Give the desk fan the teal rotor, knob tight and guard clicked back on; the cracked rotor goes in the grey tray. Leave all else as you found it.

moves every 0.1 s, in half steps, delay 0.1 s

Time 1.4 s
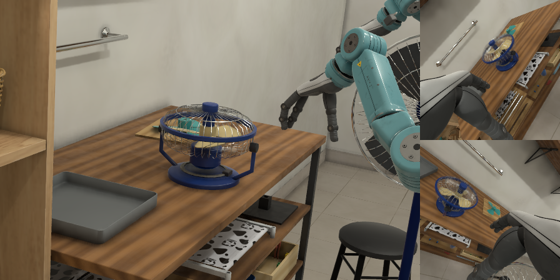C517 R606582699500600500425500566096t515488623i521606624m504606625e685555718 L565603611500600500575500433096t515512623i521394624m504394625e600592535

hold
B504502503
B514506509
B527512518
B539518527
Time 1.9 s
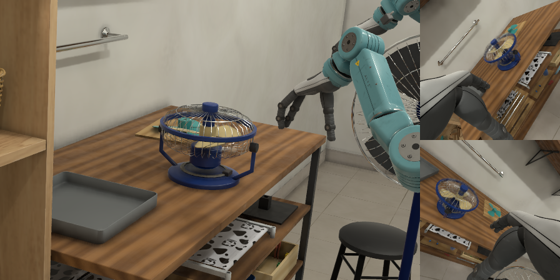C517 R598582698500600500424500564096t515488623i521606624m504606625e676555720 L560602610500600500576500436096t515512623i521394624m504394625e596592535

B548522533
B552524535
B553524535
B549523534
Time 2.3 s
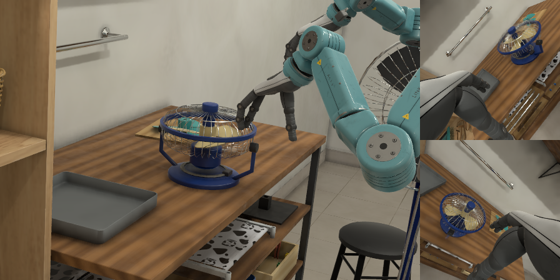C517 R569582695500600500418500557096t515488623i521606624m504606625e650555724 L538603604500600500582500443096t515512623i521394624m504394625e584592533

B542520529
B532515522
B519508513
B507502506
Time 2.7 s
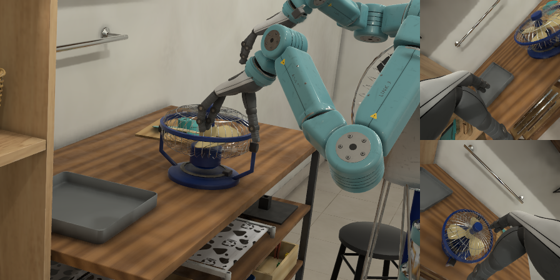C517 R543583690500600500414500550096t515488623i521606624m504606625e619555725 L520603597500600500586500450096t515512623i521394624m504394625e571592529

B507495505
B518488512
B532482520
B542477527
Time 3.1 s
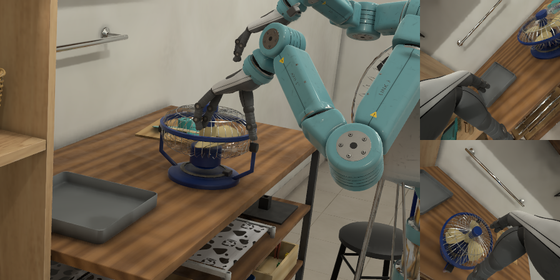C517 R539582692500600500412499548096t515488623i521606624m504606625e613555728 L518602598500600501588501452096t515512623i521394624m504394625e569592531

B549474531
B553472533
B553471533
B550473532
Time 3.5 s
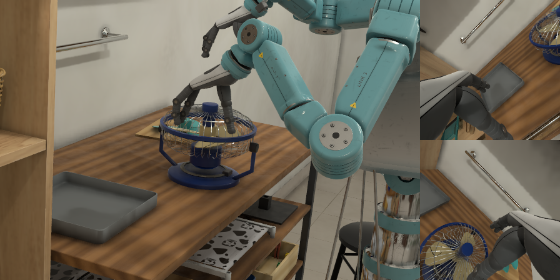C517 R518582703500600500408500539096t515488623i521606624m504606625e590555744 L507603607500600500592500461096t515512623i521394624m504394625e564592544

B543477528
B534482522
B523487515
B511494507
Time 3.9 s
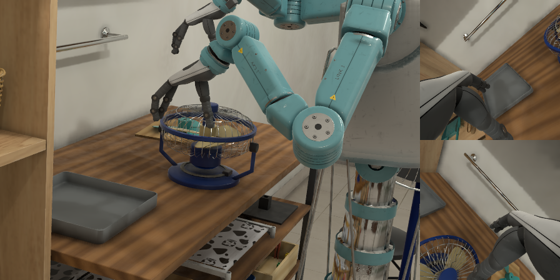C517 R500582710500600500405500532096t515488623i521606624m504606625e567555758 L496603614500600500595500468096t515512623i521394624m504394625e559592556

hold
hold
hold
hold
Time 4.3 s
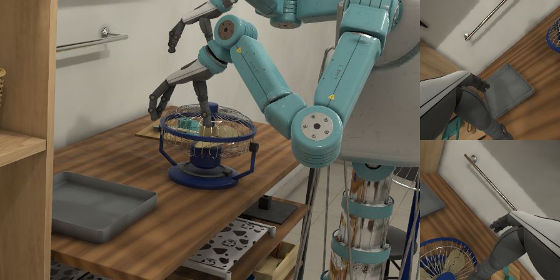C517 R499582710500600500405500531096t515488623i521606624m504606625e563555760 L496603613500600500595500469096t515512623i521394624m504394625e558592558

hold
hold
hold
hold
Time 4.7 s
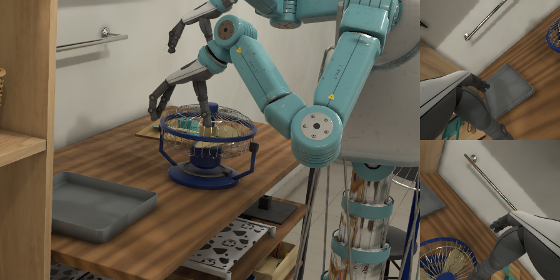C517 R499582710500600500405500531096t515488623i521606624m504606625e564555760 L496603614500600500595500469096t515512623i521394624m504394625e558592558

R503506499500496500500t500501500i500499500m500499500 L499492508t500499500i500501500m500501500
R508510496500492500500t500506501i500494501m500493500 L498486518500502500500t500494501i500506501m500507500
R514518496500486500500t500511501i500489501m500488500 L493488538500506500500t500489501i500511501m500512500
R517524495500480500500t500515501i500486501m500488500 L491492556500508500500t500485501i500514501m500512500
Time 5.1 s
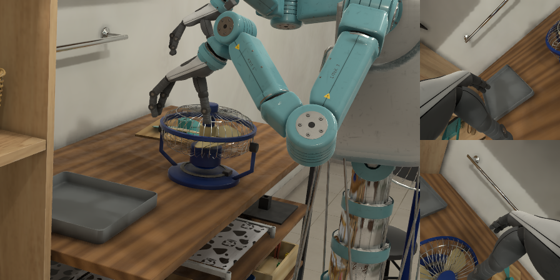C517 R500584710500600500404500528095t515492624i521601625m504602625e564556760 L495601616500600500595500468095t515508624i521399625m504398625e556592559

R524532494500476500500t500513500i500488500m500488500 L488496576500510500500t500487500i500512500m500512500
R529536491500472500500t500508500i500494500m500493500 L485498590500512500500t500488500i500511500m500512500
R531540490500468500500t500515500i500491500m500494500 L485498596500514500500t500488500i500511500m500512500
R531542490500464500500t500504500i500498500m500498500 L485500595500514500500t500487500i500512500m500512500
